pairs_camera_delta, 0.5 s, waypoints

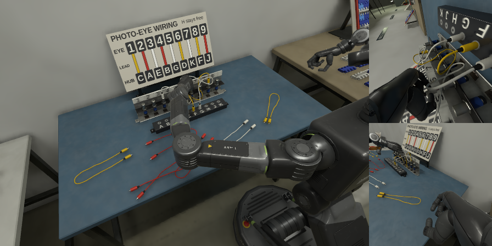R 697 -277 1038, -24 88 42, -78 -43 45, 9, tips 17 30 107, 18 64 107, 7 44 74, -10 40 66, -21 39 60. L -22 -204 1058, -45 -27 85, -84 45 -30, 1, tips 17 -35 106, 18 -58 108, 6 -45 62, -10 -43 55, -22 -42 51. Base. Camera 785, -6 -67 -74

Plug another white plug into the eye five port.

R: position x=+0 y=+0 z=-1 grip=+1 thumb thumb_x=+0 thumb_y=-1 thumb_z=+0 index index_x=+0 index_y=+0 index_z=+0 middle middle_x=+0 middle_y=+0 middle_z=+0 ring ring_x=+0 ring_y=+0 ring_z=+0 little little_x=-1 little_y=+0 little_z=+0 | L: position x=+2 y=+7 z=+10 rotation rx=+0.2 ry=-0.9 rz=+0.9 grip=-1 thumb thumb_x=+1 thumb_y=-9 thumb_z=-5 index index_x=+2 index_y=+10 index_z=-6 middle middle_x=+0 middle_y=+1 middle_z=+1 ring ring_x=+1 ring_y=+1 ring_z=+1 little little_x=+0 little_y=+0 little_z=-1 | base forward=+0 left=+0 turn_left=+0.0
